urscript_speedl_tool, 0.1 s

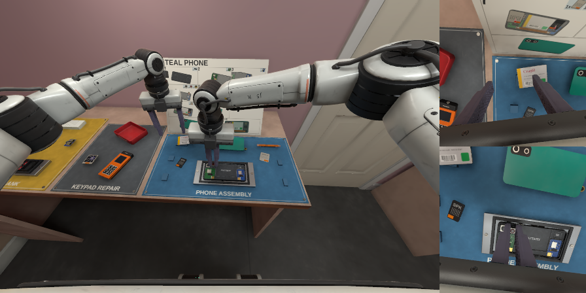R -24 436 315, 0 100 0, 100 0 -5, 10. L -197 408 454, 0 100 0, 99 0 14, 82. Base. Head 0 48. Camera 472, 0 74 67, 100 0 0

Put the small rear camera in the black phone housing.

speedl(in_tool([-0.014, 0.001, 0.000, 0.00, 0.00, 0.00]), a=5) # right
rq_move(239) # right
speedl(in_tool([0.000, 0.000, 0.000, 0.00, 0.00, 0.00]), a=5) # left
rq_move(93) # left
set_base([0.000, 0.000, 0.00])
set_head([0.00, 0.00])
